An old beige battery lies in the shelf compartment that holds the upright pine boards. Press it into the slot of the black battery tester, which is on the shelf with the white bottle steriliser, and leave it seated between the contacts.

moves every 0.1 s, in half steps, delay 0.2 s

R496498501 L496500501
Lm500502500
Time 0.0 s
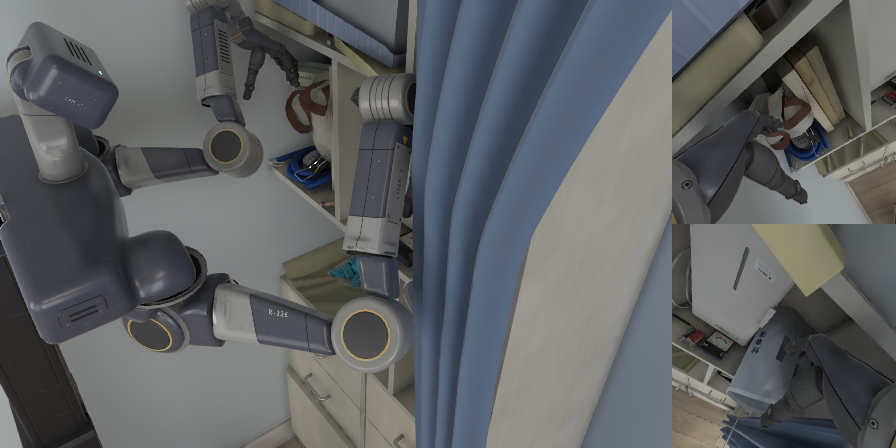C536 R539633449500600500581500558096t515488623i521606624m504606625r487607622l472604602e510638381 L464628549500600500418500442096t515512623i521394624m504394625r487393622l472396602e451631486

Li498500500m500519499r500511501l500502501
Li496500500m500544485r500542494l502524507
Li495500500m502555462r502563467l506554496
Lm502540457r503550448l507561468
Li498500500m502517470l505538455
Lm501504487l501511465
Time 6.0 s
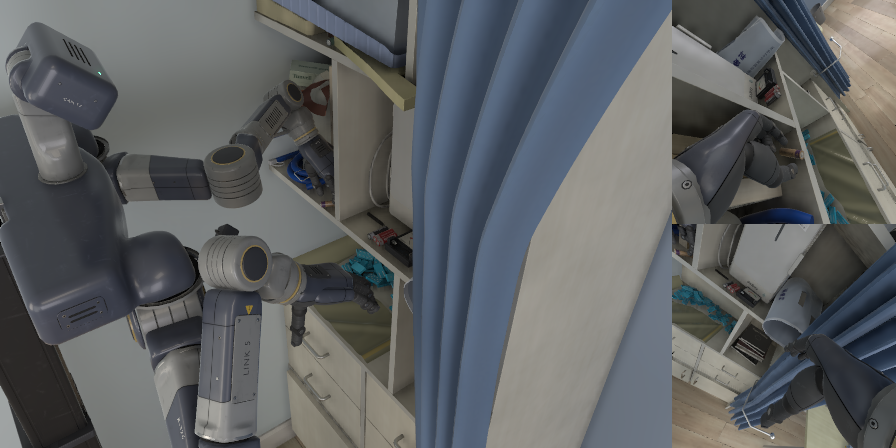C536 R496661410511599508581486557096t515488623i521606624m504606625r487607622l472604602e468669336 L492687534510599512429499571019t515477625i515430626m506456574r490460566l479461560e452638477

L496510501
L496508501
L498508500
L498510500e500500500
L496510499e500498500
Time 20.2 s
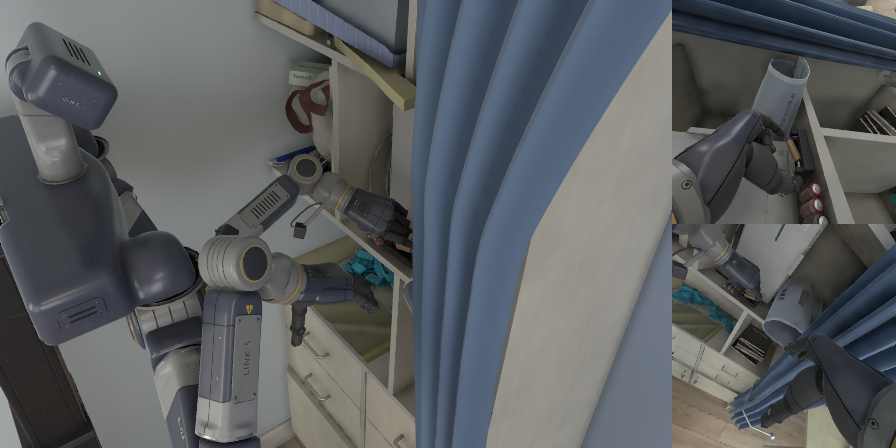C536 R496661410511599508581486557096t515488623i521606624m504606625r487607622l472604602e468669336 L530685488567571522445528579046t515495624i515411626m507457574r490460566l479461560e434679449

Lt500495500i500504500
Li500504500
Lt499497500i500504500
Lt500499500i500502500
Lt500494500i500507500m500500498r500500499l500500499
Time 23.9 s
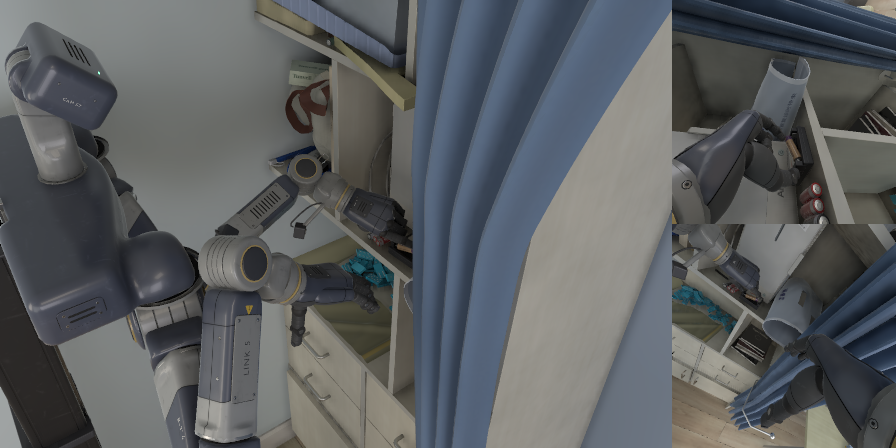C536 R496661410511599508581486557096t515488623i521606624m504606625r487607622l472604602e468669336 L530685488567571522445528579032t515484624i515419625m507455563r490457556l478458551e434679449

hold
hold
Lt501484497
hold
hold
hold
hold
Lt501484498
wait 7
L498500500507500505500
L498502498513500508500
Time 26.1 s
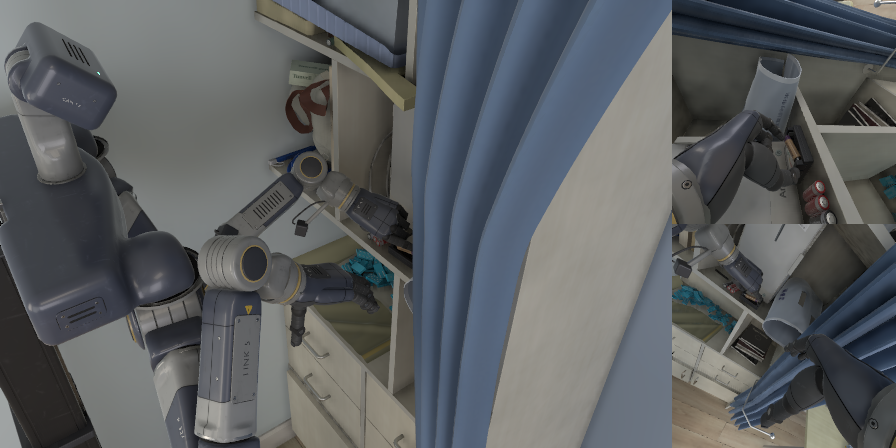C536 R496661410512599508581486557096t515488623i521606624m504606625r487607622l472604602e468669336 L531685487561573530443514581030t515483624i514420625m507455563r490457556l478458551e434678449

L498510502511500510500
hold
hold
L497508504502500502500
hold
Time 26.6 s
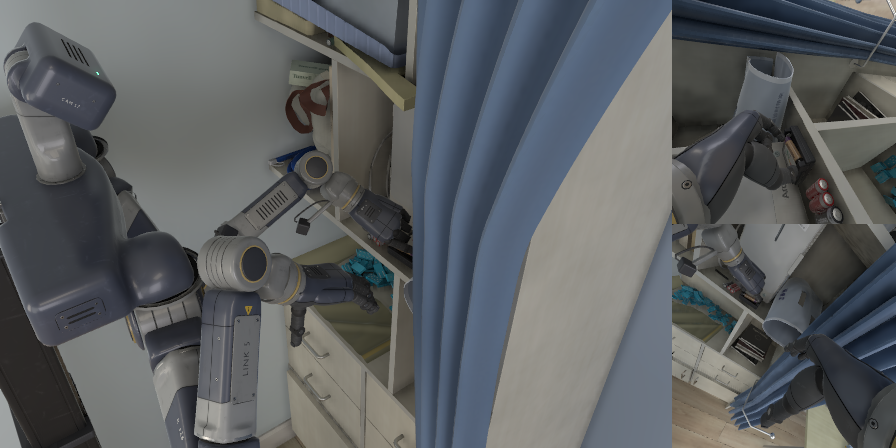C536 R496661410512599508581486557096t515488623i521606624m504606625r487607622l472604602e468669336 L531685487557574536443504582027t514480624i514421625m507455563r490457556l478458551e435677449

hold
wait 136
L497508504503500505500t501492499i502511499m500499499r500499499l500499500
L497512504507500507500t502490498i503513498
L497514504509498509500
L499516504510498512500i503514498r499500500
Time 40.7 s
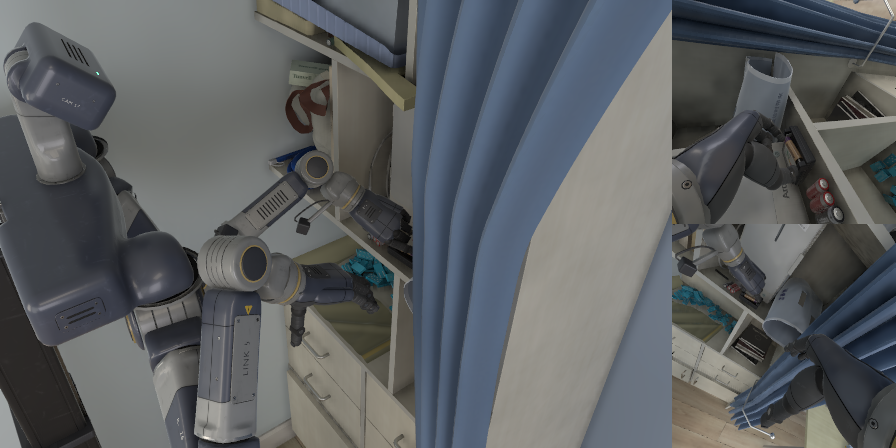C536 R496661410512599508581486557096t515488623i521606624m504606625r487607622l472604602e468669336 L531685487557574537443502582027t514480624i514421625m507455562r490457555l478458551e435677449

L499516506512500512500t503488498i503516498m500500501l500501500
L499518508510500512500
L501518508508498511500t502487497
L501520508508498511500
L497522510509500509500t499509502i501498501m500504509r501503511l501503509
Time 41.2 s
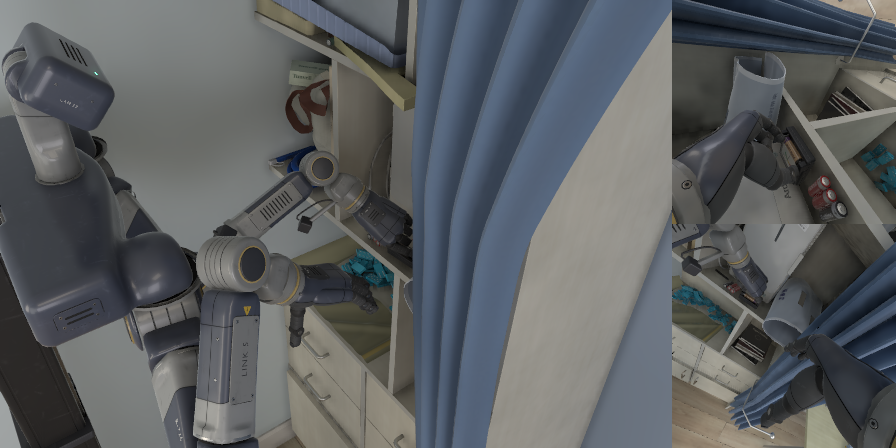C536 R495661410512599508581486557096t515488623i521606624m504606625r487607622l472604602e468669336 L531685487552574543443491582021t515475623i514425624m507454563r489456555l477458551e436676450

hold
L496524512i501496502m500502508
Lm500498504r500500502l501500502
Li502499501
L501522506i503499501
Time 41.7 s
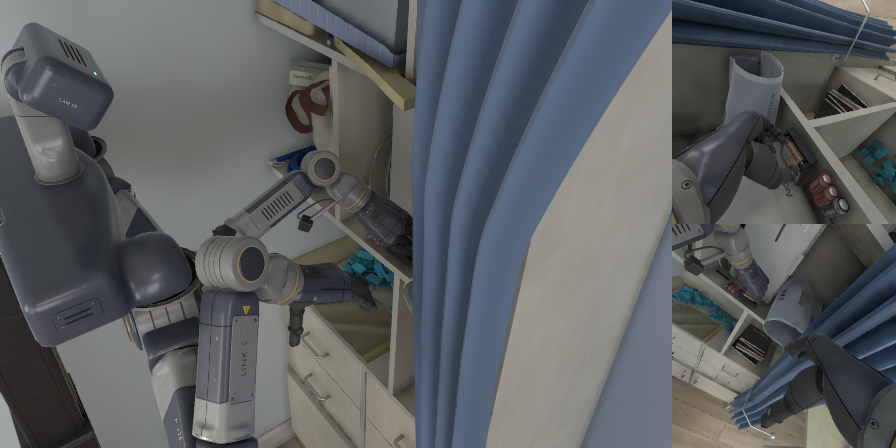C536 R495661410512599508581486558096t515488623i521606624m504606625r487607622l472604602e468669336 L531685487550573546444488582024t515480625i514425625m507458572r490460566l478461559e436676450

L501518504501500506500i503500501
L499510504502500502500
L498504502502500500500i503499501
L496496501
L495492503i502499500
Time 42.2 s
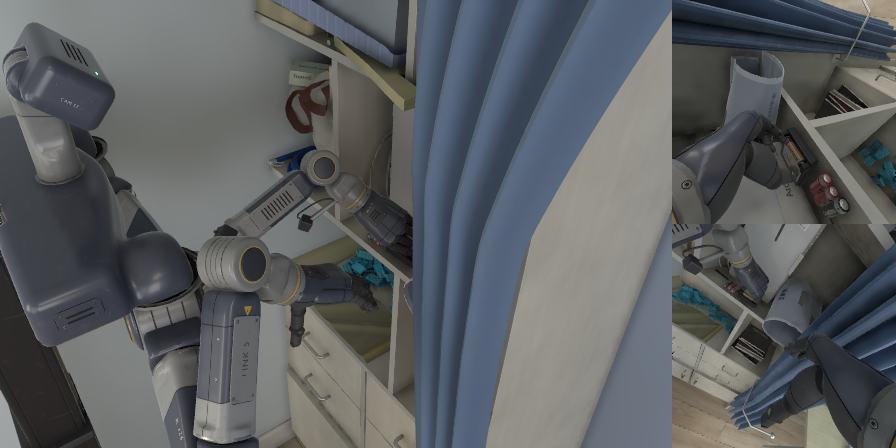C536 R496661410512599508581486557096t515488623i521606624m504606625r487607622l472604602e468669336 L531685487551573546444488582025t515481625i515425626m507456574r490460566l479461559e436676450

L495488507500500500500i502500500e504488499
L492486513
L490488513i499501500
L493494509i498501499
L497496506
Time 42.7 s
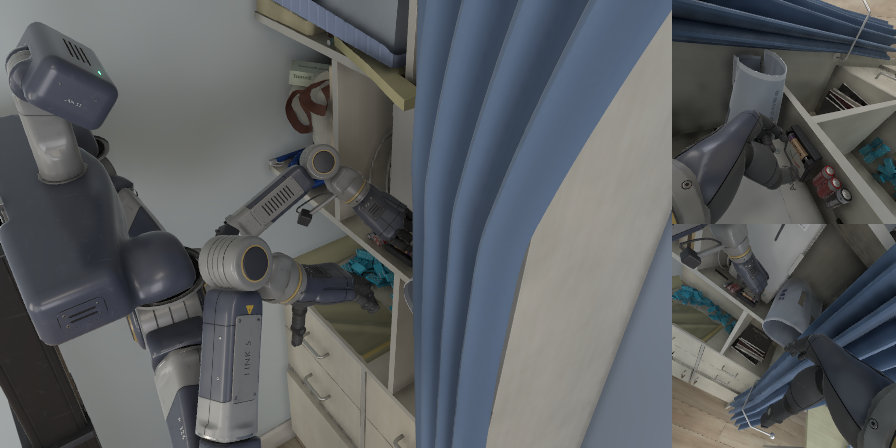C536 R496661410511599508581486557096t515488623i521606624m504606625r487607622l472604602e468669336 L530682489550573546444488582026t515481625i517424626m507456574r490460566l479461559e437674450

hold
hold
hold
L494500501
L493504503
L495508505
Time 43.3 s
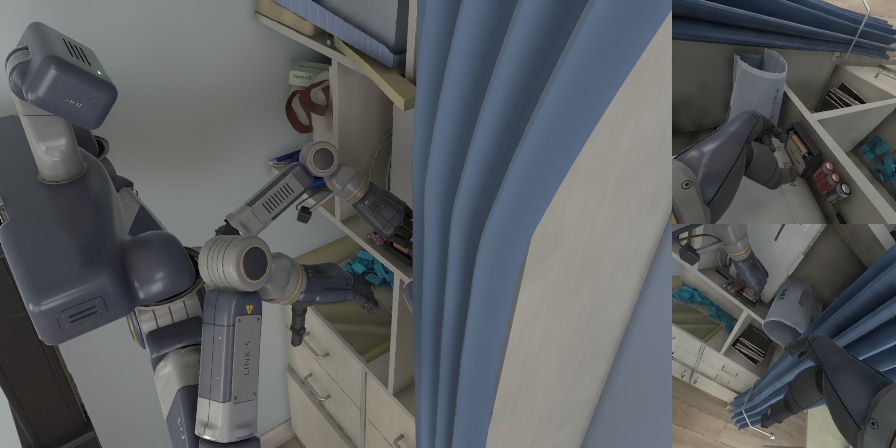C536 R496661410511599508581486557096t515488623i521606624m504606625r487607622l472604602e468669336 L530682490550573546444488582025t515481625i515425625m507456574r490460566l479461559e437674451

L495510505
L495510503
L498508500
L498510500
L498514500
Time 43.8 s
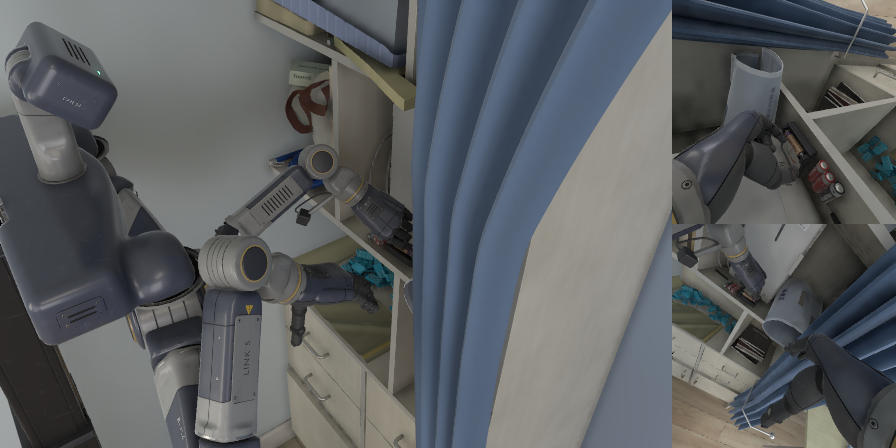C536 R496661410511599508581486557096t515488623i521606624m504606625r487607622l472604602e468669336 L530684490551573546444488582025t515481625i515425625m507456574r490460566l479461559e437675451

L498514500
L498516500i501499501
L498518502
L498522502
L498524500i502498501
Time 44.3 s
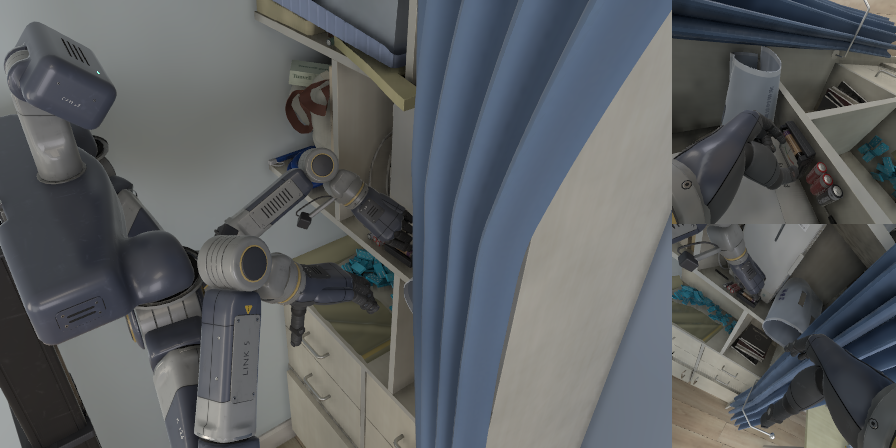C536 R496661410512599508581486557096t515488623i521606624m504606625r487607622l472604602e468669336 L530685490551573546443489582025t515481625i514426625m507456574r490460566l479461559e436677451

L496522499
hold
Li503497501
hold
L496518499
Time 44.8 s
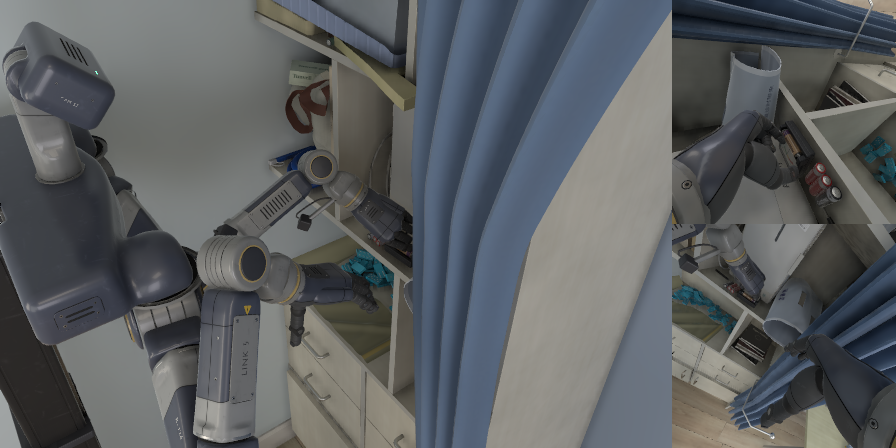C536 R496661410512599508581486557096t515488623i521606624m504606625r487607622l472604602e468669336 L530686491552572545443490581025t515481625i514426625m507456574r490460566l479461559e436677451

L494510499
L494502499i504496501e503492496
L494492499e505488497
L492484497i503498500e506486499
L490478497
L490476499i499500500
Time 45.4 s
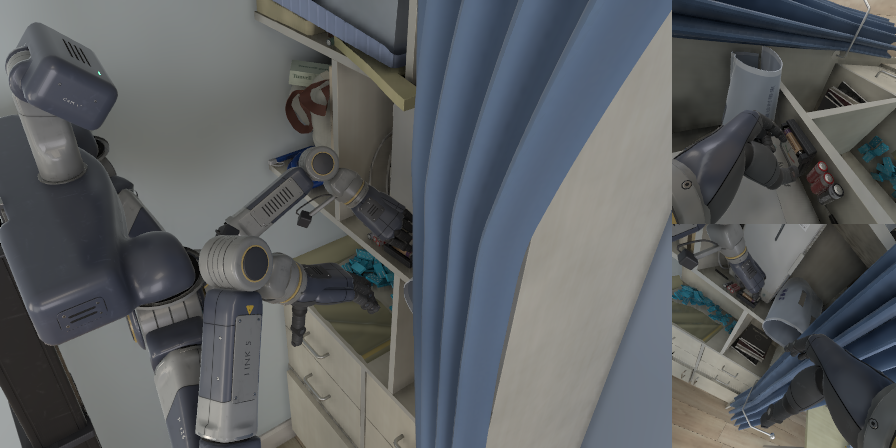C536 R496661410511599508581486558096t515488623i521606624m504606625r487607622l472604602e468669336 L530684490551573545443489582026t515481625i517424626m507456574r490460566l479461559e437676451

L492480499i498502500
L494486499
hold
Li499501500
hold
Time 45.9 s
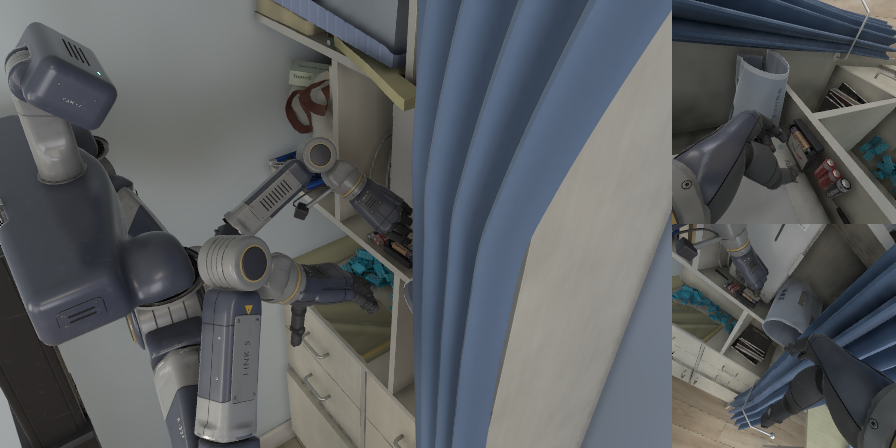C536 R496661410511599508581486557096t515488623i521606624m504606625r487607622l472604602e468669336 L529680490550573546444488582026t515481625i516425626m507456574r490460566l479461559e437673450

hold
L486494498
L477488492t501509500i500491500
L466482487t501517500i500483500
L456476483t500516499i500484499
L446470480t500510499e482496471
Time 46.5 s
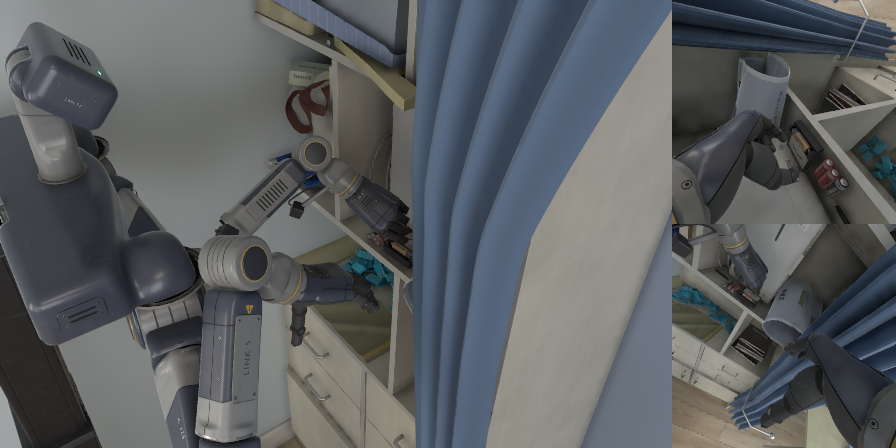C536 R496661410511599508581486557096t515488623i521606624m504606625r487607622l472604602e468669336 L525678488551573546444488582038t515489625i515416626m507456574r490460566l479461559e436674448

L441468477t500504500e480494469
L444472479e482498475
L454476483
L467482489
L481490495
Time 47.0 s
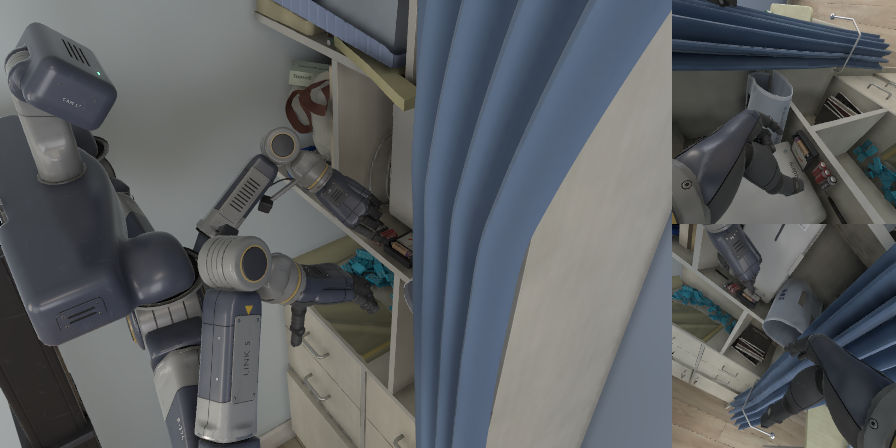C536 R496661410511599508581486557096t515488623i521606624m504606625r487607622l472604602e468669336 L512671483551573546444488582052t515499625i515407625m507456574r490460566l479461559e431674442

L488494496
hold
hold
L496498501
hold
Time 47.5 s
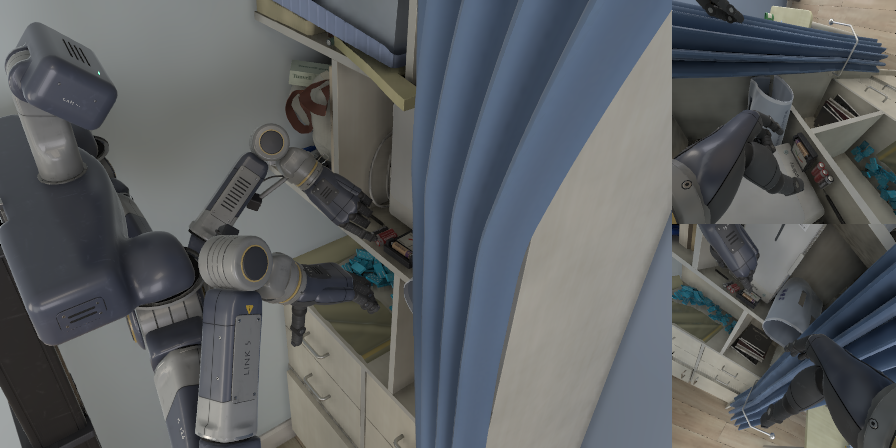C536 R496661410511599508581486558096t515488623i521606624m504606625r487607622l472604602e468669336 L509669481550573546444488582052t515499625i515407625m507456574r490460566l479461559e430674440

hold
hold
hold
hold
hold
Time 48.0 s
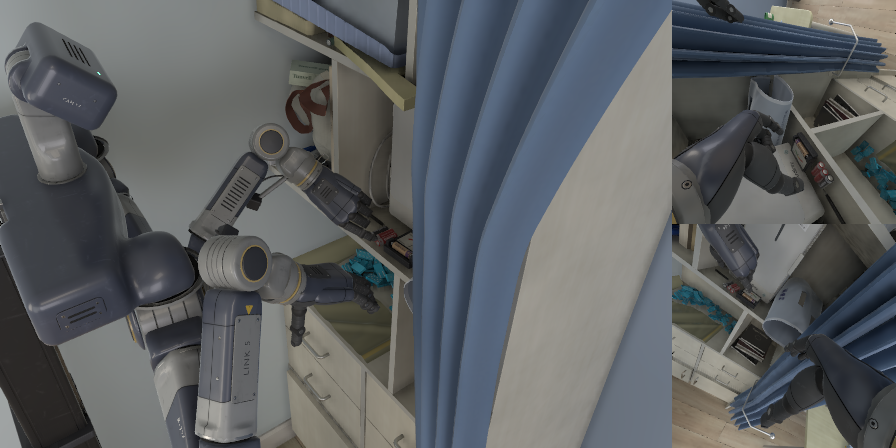C536 R496661410511599508581486557096t515488623i521606624m504606625r487607622l472604602e468669336 L508669482550573546444488582052t515499625i515407625m507456574r490460566l479461559e430674440

hold
hold
hold
hold
hold
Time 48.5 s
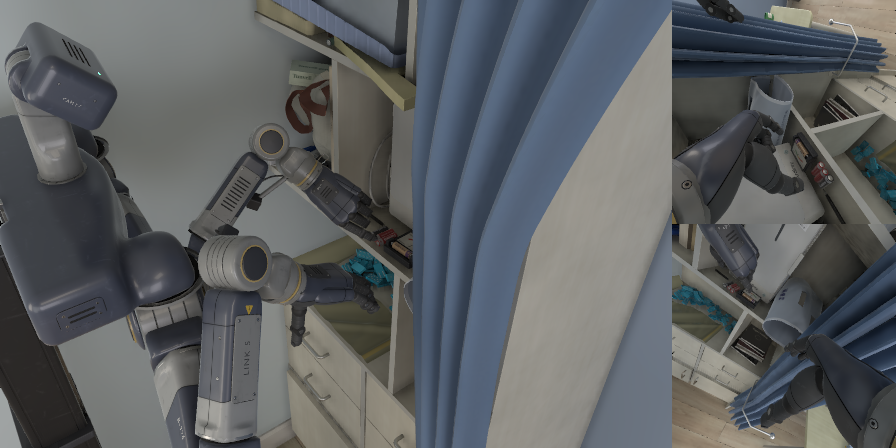C536 R496661410511599508581486557096t515488623i521606624m504606625r487607622l472604602e468669336 L508669482550573546444488582052t515499625i515407625m507456574r490460566l479461559e430674440

done
